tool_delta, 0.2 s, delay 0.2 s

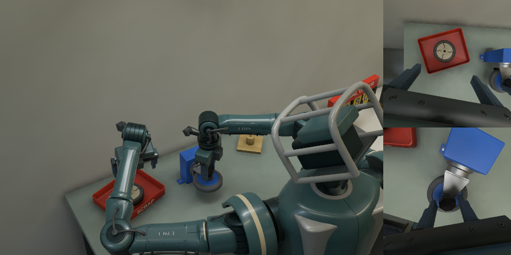R 38 1317 1340, 0 100 0, 43 0 90, 45. L -193 1224 1261, -10 94 31, 95 0 32, 110. Base. Camera 1428, -1 64 77, 100 1 0

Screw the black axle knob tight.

R500500500500500507478 L500500500 B500500500
